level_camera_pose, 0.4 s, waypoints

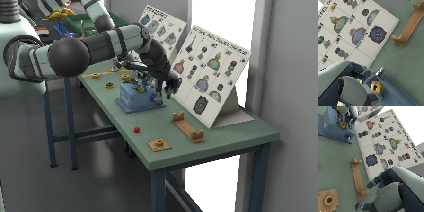R 21 523 1197, 0 100 0, 52 0 86, 20, tips 13 16 105, 13 62 105, 5 37 62, -9 34 55. L -63 605 1482, 0 100 0, -97 0 -23, 17, tips 12 -24 104, 20 -54 105, 5 -53 105, -8 -34 51. Base. Camera 695, 0 42 91, 100 -1 0
R505631549500600500552500586020t500500500i500500500m500500500r500500500 L484651621500600500403500477017t500500500i500500500m500500500r500500500 B500500500

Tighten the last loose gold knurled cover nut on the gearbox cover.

R505631549500600499552500586020r500500499 L484651621500600500401500487002t504468486i497517494m499513493r500500498
